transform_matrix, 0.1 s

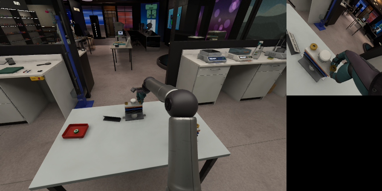R 725 -36 151, -1 0 -100, 98 17 -1, 18, tips 14 31 124, 24 64 125, 6 64 124, -10 40 64, -21 39 57. Base. Camera 29 130 672, 81 -22 -54, -26 -97 0
matrix: -0.173 0.985 -0.010 0.725 0.985 0.173 0.001 -0.036 0.003 -0.010 -1.000 0.151; gripper: 0.018; thumb: 0.014 0.031 0.124; index: 0.024 0.064 0.125; middle: 0.006 0.064 0.124; ring: -0.010 0.040 0.064; little: -0.021 0.039 0.057
base: 0.000 0.000 0.000

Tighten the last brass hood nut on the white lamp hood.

matrix: 0.299 0.954 -0.002 0.725 0.954 -0.299 0.001 -0.035 0.000 -0.002 -1.000 0.152; gripper: 0.003; thumb: 0.018 0.054 0.116; index: 0.022 0.052 0.122; middle: 0.005 0.053 0.120; ring: -0.010 0.040 0.062; little: -0.020 0.039 0.055
